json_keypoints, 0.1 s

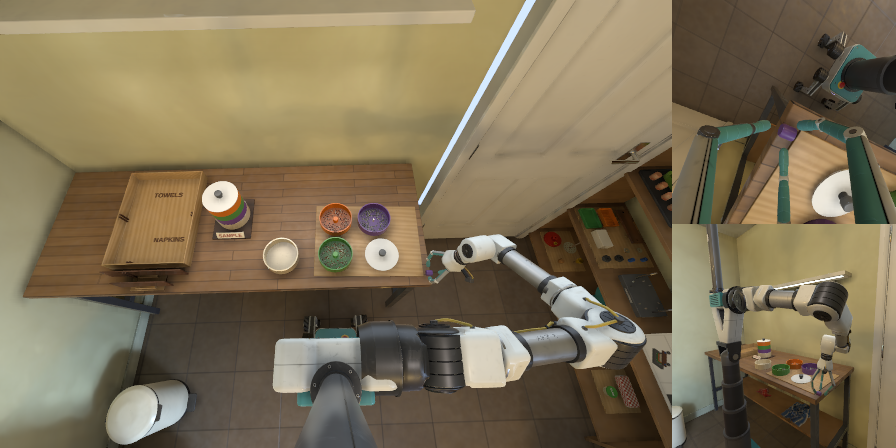R 325 -410 33, 1 17 -99, 3 98 17, 46, tips 0 -30 199, 25 15 199, -26 14 199. Base. Camera 33 -13 1166, 41 0 -91, -1 -100 -1
{"arm": {"points": [324.0, -430.4, 151.2, 324.0, -442.5, 27.3, 325.7, -377.2, 38.6], "thumb": [0.0, -30.0, 199.2], "index": [25.2, 14.8, 199.0], "middle": [-25.8, 14.5, 199.5]}, "base": [0.0, 0.0, 0.000]}

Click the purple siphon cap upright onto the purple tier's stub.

{"arm": {"points": [323.9, -428.3, 137.1, 324.0, -440.8, 13.2, 325.8, -375.2, 24.4], "thumb": [0.0, -29.5, 199.9], "index": [25.8, 15.0, 198.9], "middle": [-26.0, 14.7, 199.5]}, "base": [-0.1, 0.0, 0.000]}
